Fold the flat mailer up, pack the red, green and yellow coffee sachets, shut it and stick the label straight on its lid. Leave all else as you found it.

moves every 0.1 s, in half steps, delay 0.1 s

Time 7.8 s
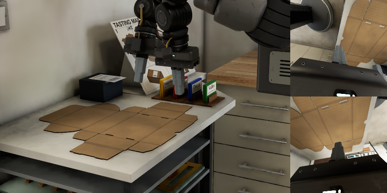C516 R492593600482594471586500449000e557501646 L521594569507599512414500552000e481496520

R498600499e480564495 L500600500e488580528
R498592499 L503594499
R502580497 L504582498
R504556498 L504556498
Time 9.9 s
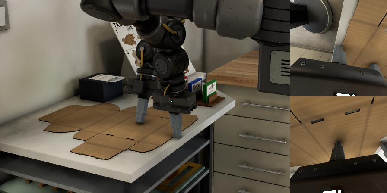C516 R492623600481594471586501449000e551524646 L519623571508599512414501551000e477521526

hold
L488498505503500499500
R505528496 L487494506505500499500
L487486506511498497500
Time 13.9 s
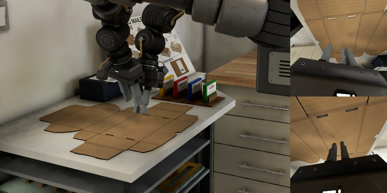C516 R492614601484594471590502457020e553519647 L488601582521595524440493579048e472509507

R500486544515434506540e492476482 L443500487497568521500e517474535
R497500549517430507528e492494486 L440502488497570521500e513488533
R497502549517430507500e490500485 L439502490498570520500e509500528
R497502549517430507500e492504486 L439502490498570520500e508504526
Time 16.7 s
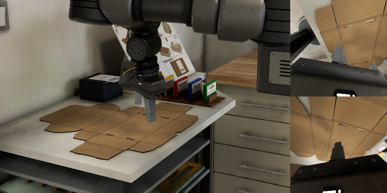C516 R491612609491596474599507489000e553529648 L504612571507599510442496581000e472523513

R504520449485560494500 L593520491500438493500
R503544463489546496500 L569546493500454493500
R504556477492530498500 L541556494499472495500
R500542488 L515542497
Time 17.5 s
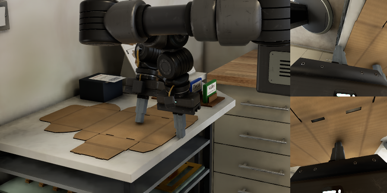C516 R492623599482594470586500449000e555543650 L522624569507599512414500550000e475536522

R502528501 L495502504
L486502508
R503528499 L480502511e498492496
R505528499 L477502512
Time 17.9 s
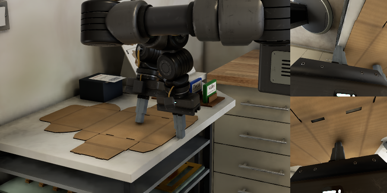C516 R492623599481594470586501449000e555544650 L521624569507599512414500550000e475537521

R506528497 L481502510
L487502506
hold
hold
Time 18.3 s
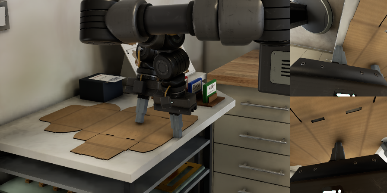C516 R492623599481594471586502449000e555544650 L520624570508599512414501551000e474536521

L490498506503500499500
L488492505505500499500
R506530497 L487484506509500496500
L486478508514498496500
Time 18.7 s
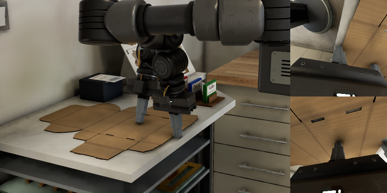C516 R492623599481594471586502449000e555544650 L520623570509599513414501551000e474536520

L483474509516498493500
L482472511517500494500
L479470513518500492500
L480470511518498492500
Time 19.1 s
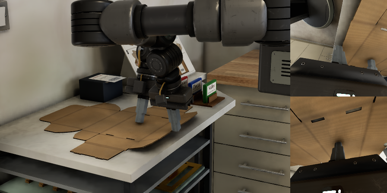C516 R492623599481594471586502449000e555544650 L519618571515596522414501551000e471536511

L494480503515498495500
L511496493
L519518490504500500500
L517536491
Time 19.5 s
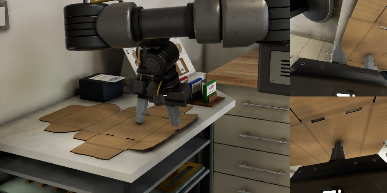C516 R492623599481594471586502449000e555544650 L519615570518594530414500551000e469536503

L507542495
L498536499
L496520502
L496508502
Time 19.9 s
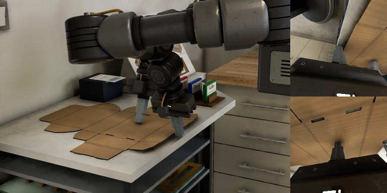C516 R492623599481594471586502449000e555544650 L521622569518593531414500551000e470543503

hold
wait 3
L495502501
hold
hold
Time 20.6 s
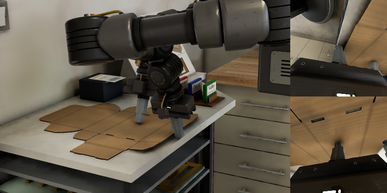C516 R492623599481594471586502449000e555544650 L521623570518593531414500551000e470543503

L496502502
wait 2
L493500505501500498500
R506528497 L486498508504500498500
L483488509e496484491
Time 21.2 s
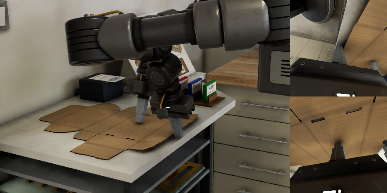C516 R492623599481594471586502449000e555544650 L520623570519593531414500551000e470544502

L482478508
L478468510
L474464513
L467464518
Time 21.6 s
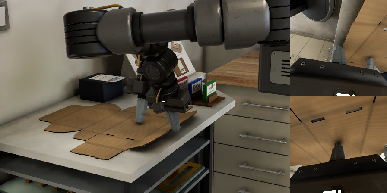C516 R492623599481594471586502449000e555544650 L518618571520593532414501551000e469540501

L461468519
L454470524
L451478525
L447488527
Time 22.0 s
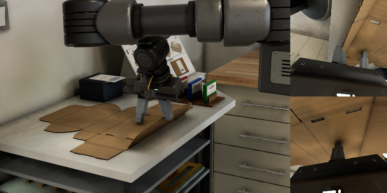C516 R492623599480594471586502449000e555544650 L513610575520593532414501551000e469534501

L450498526
L453504526502500501500
L456508523503500499500
L463514520
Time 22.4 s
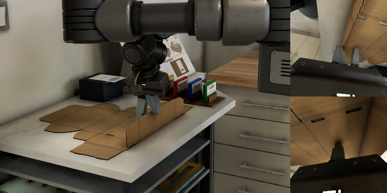C516 R492623599481594471586502449000e555544650 L504609579520592533414500551000e469532501

L464520518
L469526517
L474520513
Re499512495 L482480508e501478503
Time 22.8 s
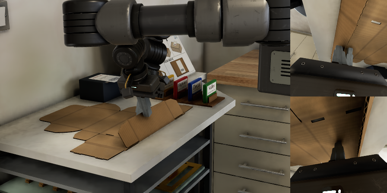C516 R492623599481594471586502449000e555544650 L498612583520592534414500551000e469534502

R506522497 L482442503501508503540e498448496
R506492497 L466436499501530510540
R507456500500496496540 L454460492497554517540
R500432512504478500540 L444482488495566520540
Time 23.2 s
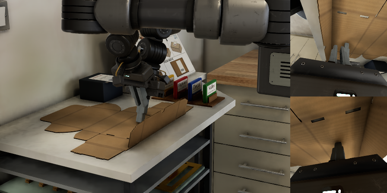C516 R493623599482594471586501449000e555543650 L495603583521592532418498558010e469527502

R500436528510458503540 L444494488497570521540
R500464539513442505540 L443502487498570520531
R500486544515436506540 L442502489498570520500
R497500549517432507540e488458484 L440502488497570521500
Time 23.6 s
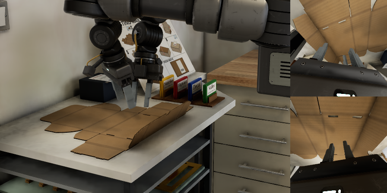C516 R493611605488596473597505478036e554533650 L482601581520596519460490591070e471519507

R497502549517430507527 L442502489497570521500
R497500549517430507500 L442500489497568521500
R500500548517430507500 L442502489499570522500
R497500549517430507500 L436506491500570521500
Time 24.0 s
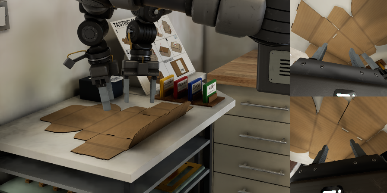C516 R492611615495598480596510527070e552525647 L470601578513599509509490599070e473513514

R494500550517430507500 L430516489498566520500e515484530
R493502552517430507500 L429536491498548515500
R492500553517432507500 L437552493499528509500
R485494565515444506500 L461544496
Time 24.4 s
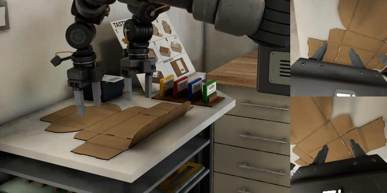C516 R491611625498599489571509570070e550520643 L456606577504600505548494588070e476510520

R478490570511458504500 L485520498499502502500
R484492548506476501500
R495496520503490502500
R501500503
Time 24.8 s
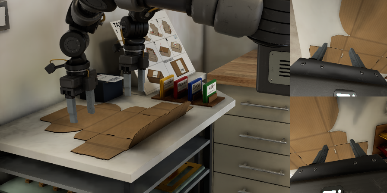C516 R488610636498600495550505586070e549518640 L453610577503600504550495586070e476514522

hold
hold
hold
hold
R501502498 L503500499
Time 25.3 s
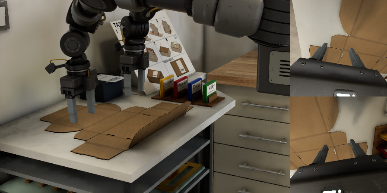C516 R488610636497600496550505586070e549517640 L453610576503600504550495586070e476514522

L504500498
hold
R500500500
hold
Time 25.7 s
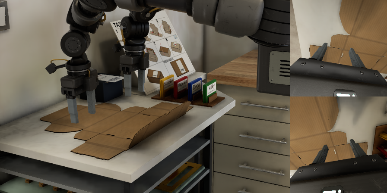C516 R488610636497600496550505586070e549518640 L453610576503600504550495586070e476514522

hold
R504522500 L503520502
R504542500 L504542500
R503558499 L503558499e493550500
R500554500 L500556500e495550501
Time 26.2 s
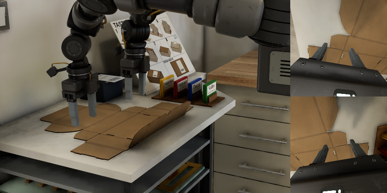C516 R489614636497600496550505586070e549520641 L454614576503600504550495586070e476517522

R500546500 L500546500
R499532497500500500500 L502530501502502501500
R500516493 L503514506
R495504488 L508506509
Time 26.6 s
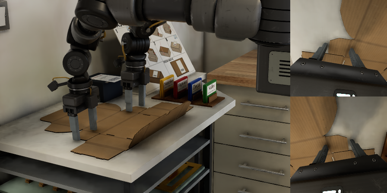C516 R488624636497600496550505586070e548527640 L454623576503600504551495586070e475525523

R494502487 L509504512500500500500
R493502489 L508504514
hold
hold
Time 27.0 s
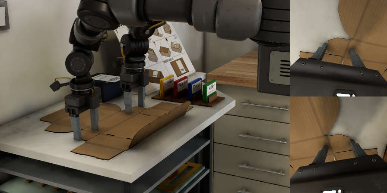C516 R488624634498600496551504586072e547528638 L454624577502600504551496586072e476525525

hold
R495498493 L506498510
R495494493 L506494510
R493484492 L507484511
